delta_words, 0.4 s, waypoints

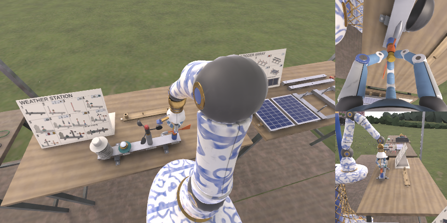R 40 597 387, 0 100 0, -3 0 100, 17, tips 0 -17 146, 15 8 145, -14 7 146. Base. Head -14 50. Camera 756, 0 77 64, 100 0 0

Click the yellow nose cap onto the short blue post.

R right 17 up 58 away 2 cw 3 open 33t500483500i514508501m485510501 B500500500 E501500
